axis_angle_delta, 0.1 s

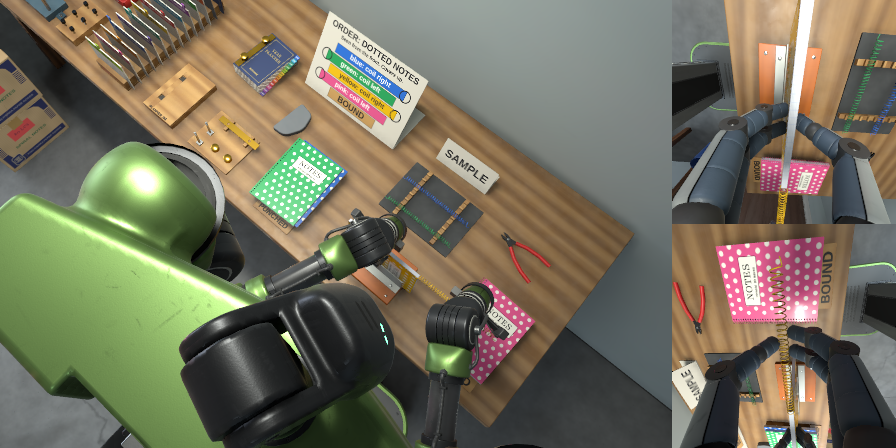R 389 -104 173, 11 -6 -99, -99 1 -11, 8, tips 0 -13 145, 12 12 147, -12 12 146. L 387 119 152, 0 1 -100, 100 -4 0, 2, tips 0 17 143, 12 -2 145, -12 -2 145. Base. Camera 46 -53 1336, 26 23 -94, 65 -76 -1

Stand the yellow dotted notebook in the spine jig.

right position: 0.1 0.1 0.0; rotation: 0.02 1.00 0.00 12.1; gripper: 0.0; thumb: 0.0 0.5 -0.2; index: 0.0 -0.4 -0.2; middle: 0.0 -0.5 -0.2
left position: 0.0 0.0 0.0; rotation: 0.54 -0.61 -0.58 0.1; gripper: 0.0; thumb: 0.0 -2.0 -0.9; index: 0.0 1.6 -0.9; middle: 0.0 1.3 -0.6
base: 0.0 0.0 0.0
